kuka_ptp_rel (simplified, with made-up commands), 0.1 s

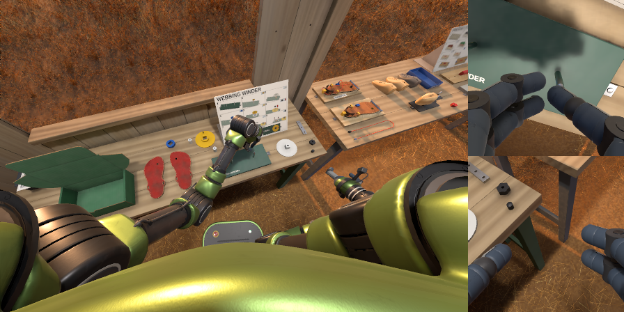R joints 76 -20 135 -116 104 -130, 320 -481 993, 65 -41 -64, -53 -85 0, 59, tips 0 -39 146, 12 38 146, -12 38 146. L joints -35 19 94 14 -76 156, 523 -120 925, 3 3 -100, 50 -87 -1, 1, tips 0 10 145, 12 -9 147, -12 -8 147. Torso joints 649. Base. Head -4 62. Camera 97 -7 1636, 47 -3 -88, -7 -100 0

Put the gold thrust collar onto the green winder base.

R: PTP_REL {A1 0.06, A2 0.08, A3 -0.10, A4 0.03, A5 0.04, A6 -0.01}
R: GRIP(59.6)
L: PTP_REL {A1 -0.06, A2 0.04, A3 -0.06, A4 -0.06, A5 0.02, A6 0.04}
L: GRIP(0.0)
L: SET_thumb({thumb_x 0.0, thumb_y -0.9, thumb_z -0.6})
L: SET_index({index_x 0.0, index_y 1.2, index_z -0.5})
